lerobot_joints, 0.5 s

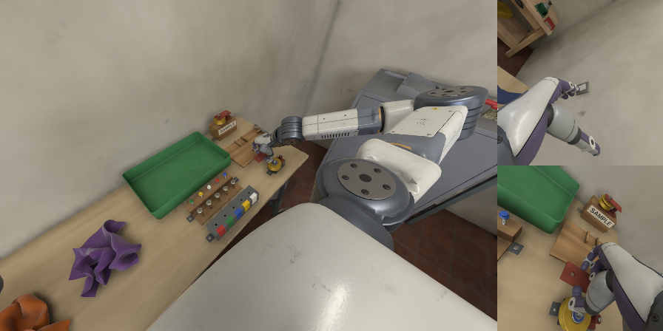R joints 81 104 -108 127 44 -40 53, 386 -444 68, 0 0 -100, 99 -13 0, 19, tips 17 23 107, 17 69 108, 7 45 63, -10 43 56, -22 42 51. L joints 72 2 23 128 -37 -98 78, 469 481 591, 98 19 9, 16 -94 29, 96, tips 15 12 123, 21 -106 124, 4 -106 125, -13 -107 122, -28 -104 102. Torso joints 687. Base. Head -47 51. Camera 103 -56 593, 43 -47 -77, -73 -68 0
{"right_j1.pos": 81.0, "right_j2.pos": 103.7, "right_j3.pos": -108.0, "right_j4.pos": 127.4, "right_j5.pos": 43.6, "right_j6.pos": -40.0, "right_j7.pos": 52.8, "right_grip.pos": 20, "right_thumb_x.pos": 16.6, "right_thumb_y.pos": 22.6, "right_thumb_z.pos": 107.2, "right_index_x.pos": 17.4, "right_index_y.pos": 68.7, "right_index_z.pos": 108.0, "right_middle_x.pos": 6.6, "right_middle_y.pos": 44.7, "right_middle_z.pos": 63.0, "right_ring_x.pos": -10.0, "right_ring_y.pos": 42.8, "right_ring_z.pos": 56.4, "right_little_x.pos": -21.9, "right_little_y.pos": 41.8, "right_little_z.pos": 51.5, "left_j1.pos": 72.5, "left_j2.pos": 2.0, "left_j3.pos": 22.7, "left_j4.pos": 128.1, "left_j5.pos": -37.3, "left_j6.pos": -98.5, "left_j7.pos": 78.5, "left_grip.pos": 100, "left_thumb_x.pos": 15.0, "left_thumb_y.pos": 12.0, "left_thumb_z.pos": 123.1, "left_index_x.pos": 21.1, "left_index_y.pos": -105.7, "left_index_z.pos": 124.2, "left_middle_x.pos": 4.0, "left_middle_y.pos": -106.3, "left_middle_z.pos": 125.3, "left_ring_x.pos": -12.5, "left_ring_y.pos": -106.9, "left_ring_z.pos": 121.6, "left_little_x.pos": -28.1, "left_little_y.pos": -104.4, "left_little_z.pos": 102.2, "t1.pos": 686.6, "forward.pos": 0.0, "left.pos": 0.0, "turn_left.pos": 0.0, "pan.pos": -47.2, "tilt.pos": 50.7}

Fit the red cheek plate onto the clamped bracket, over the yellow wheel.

{"right_j1.pos": 72.6, "right_j2.pos": 114.3, "right_j3.pos": -103.0, "right_j4.pos": 124.4, "right_j5.pos": 63.7, "right_j6.pos": -26.7, "right_j7.pos": 23.0, "right_grip.pos": 4, "right_thumb_x.pos": 16.6, "right_thumb_y.pos": 31.6, "right_thumb_z.pos": 103.9, "right_index_x.pos": 19.1, "right_index_y.pos": 58.0, "right_index_z.pos": 103.7, "right_middle_x.pos": 6.6, "right_middle_y.pos": 44.7, "right_middle_z.pos": 62.8, "right_ring_x.pos": -10.2, "right_ring_y.pos": 43.0, "right_ring_z.pos": 56.0, "right_little_x.pos": -21.6, "right_little_y.pos": 41.8, "right_little_z.pos": 51.5, "left_j1.pos": 72.3, "left_j2.pos": 2.0, "left_j3.pos": 22.8, "left_j4.pos": 128.2, "left_j5.pos": -37.3, "left_j6.pos": -98.4, "left_j7.pos": 78.5, "left_grip.pos": 100, "left_thumb_x.pos": 15.0, "left_thumb_y.pos": 12.0, "left_thumb_z.pos": 123.1, "left_index_x.pos": 21.1, "left_index_y.pos": -105.7, "left_index_z.pos": 124.2, "left_middle_x.pos": 4.0, "left_middle_y.pos": -106.3, "left_middle_z.pos": 125.3, "left_ring_x.pos": -12.5, "left_ring_y.pos": -106.9, "left_ring_z.pos": 121.6, "left_little_x.pos": -28.1, "left_little_y.pos": -104.4, "left_little_z.pos": 102.2, "t1.pos": 687.6, "forward.pos": 0.1, "left.pos": 0.0, "turn_left.pos": 0.0, "pan.pos": -47.2, "tilt.pos": 50.7}
